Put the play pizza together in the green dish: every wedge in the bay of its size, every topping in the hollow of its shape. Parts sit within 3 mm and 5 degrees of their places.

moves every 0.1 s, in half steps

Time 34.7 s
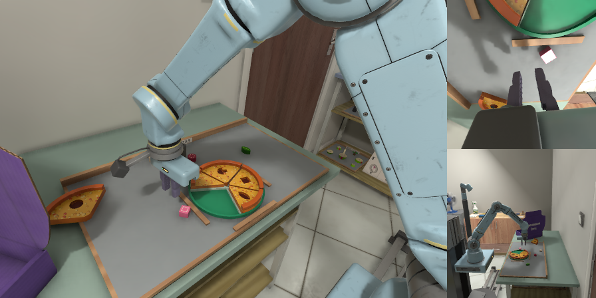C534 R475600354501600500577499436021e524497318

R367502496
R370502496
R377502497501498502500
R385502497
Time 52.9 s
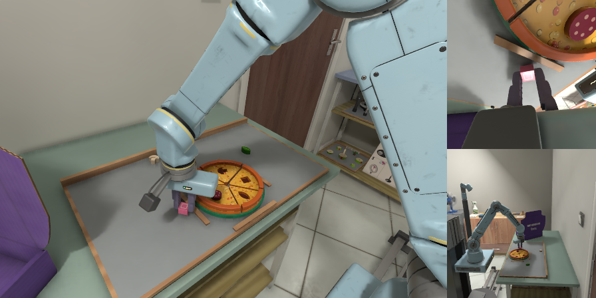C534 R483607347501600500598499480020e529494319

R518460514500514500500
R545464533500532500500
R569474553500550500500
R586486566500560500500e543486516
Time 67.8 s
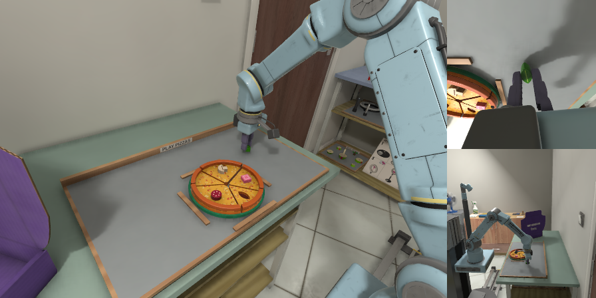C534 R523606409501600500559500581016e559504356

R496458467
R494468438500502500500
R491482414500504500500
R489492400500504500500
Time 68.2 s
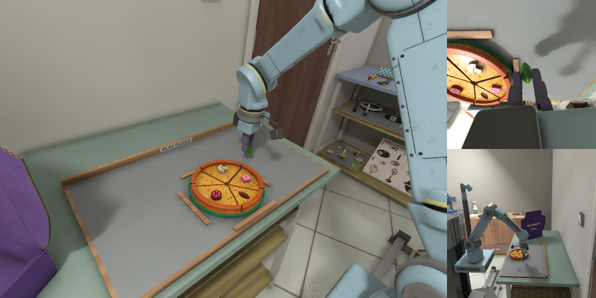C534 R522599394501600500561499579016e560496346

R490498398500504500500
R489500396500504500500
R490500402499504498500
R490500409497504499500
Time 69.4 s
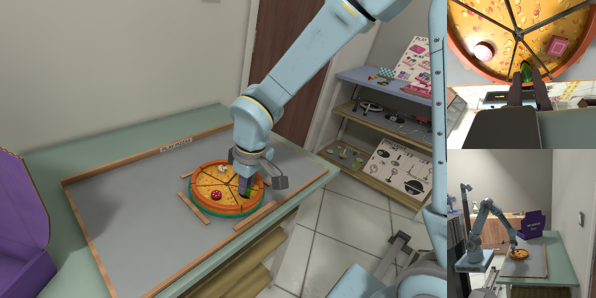C534 R518602358501600500565499576016e556486327

hold
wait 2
R501502497
R501504497500502500500
R500506500
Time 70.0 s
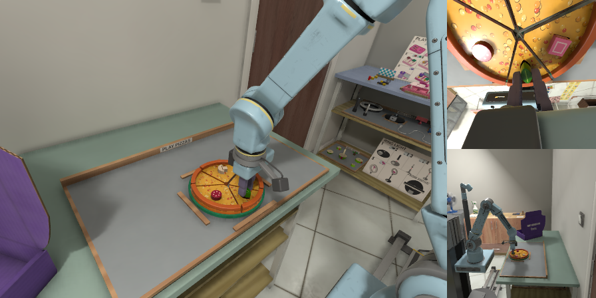C534 R518603357501600500565499576016e556486327

R500508500
R500510500
R500508500
R500506500
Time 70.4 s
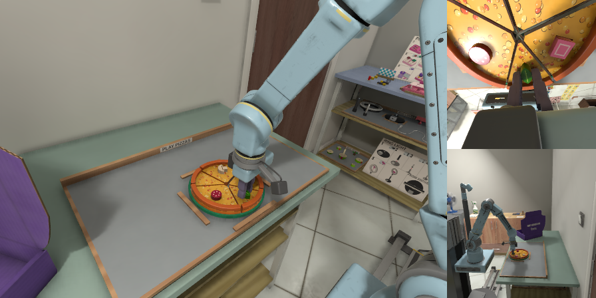C534 R518605357501600500565499576016e555487328

R500504500
hold
R500502500
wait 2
R500502500500500500510
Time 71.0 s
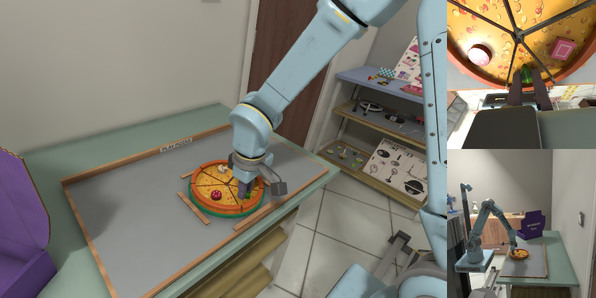C534 R518606357501600500565499576016e554487329

R500502500500500500508
hold
hold
R500492500
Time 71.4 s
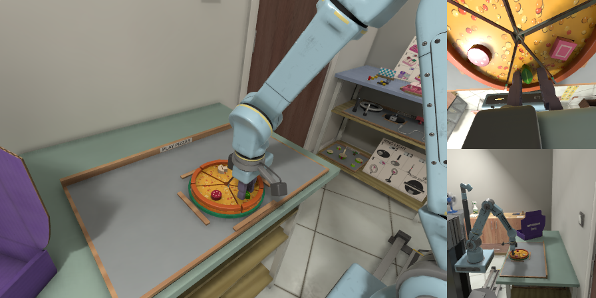C534 R518606357501600500565499576024e554487329

R499480498
R499468498
R499460498
R500464500
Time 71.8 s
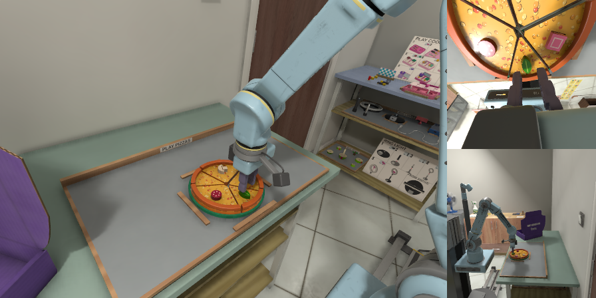C534 R518599357501600500565499576024e557485325

R500482500
hold
hold
R502488499500500500540
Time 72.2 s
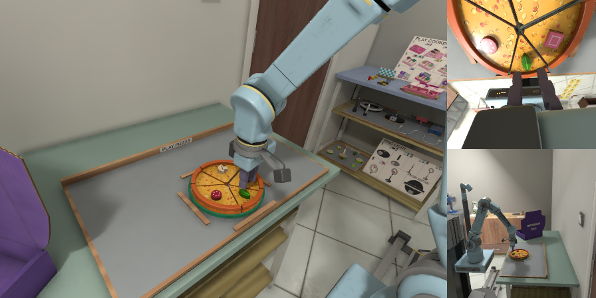C534 R518597357501600500565499576024e558484323

R504470500500500500540
R509440499500500500540
R511416498500500500538
R513404494
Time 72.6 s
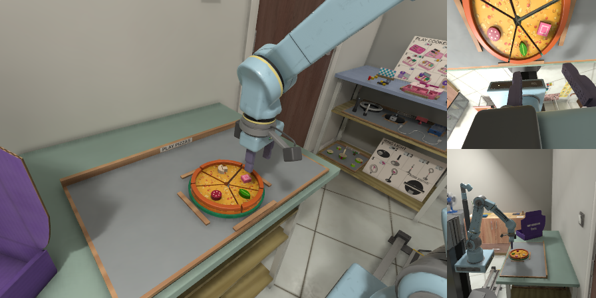C534 R520582357501600501565499576068e564480314

R514402496
R512410497
R511426498
R507452500
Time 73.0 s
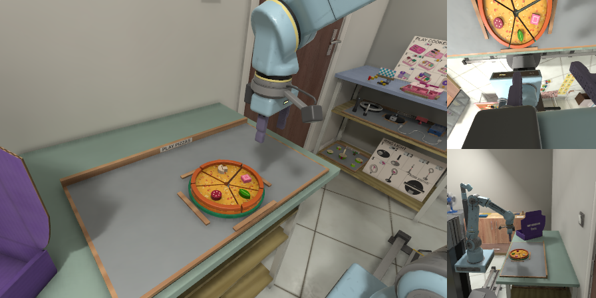C534 R523564356501600501566499575072e571477302

R504476500
R500492500
hold
hold
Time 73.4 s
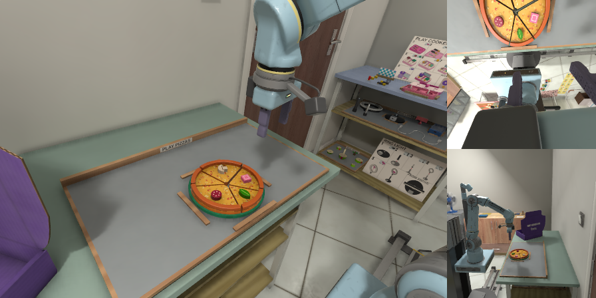C534 R523562356501600500566499576072e571477300

hold
hold
hold
hold
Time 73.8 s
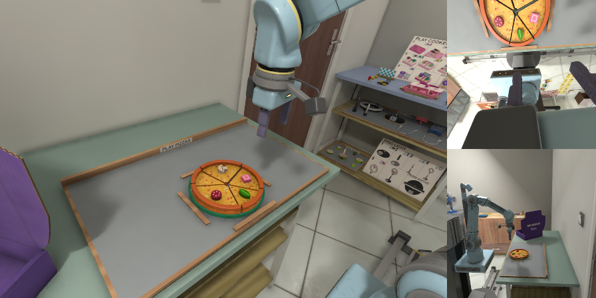C534 R523563356501600500565499576072e571477300

hold
hold
hold
hold
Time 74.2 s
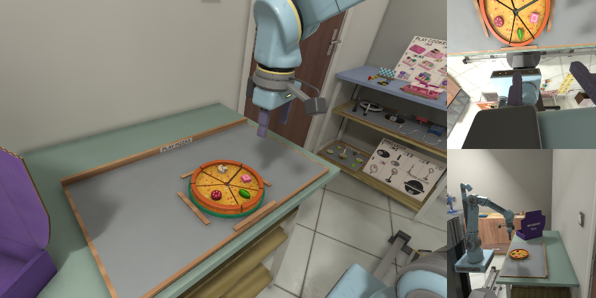C534 R523563356501600500565499576072e571477300

done
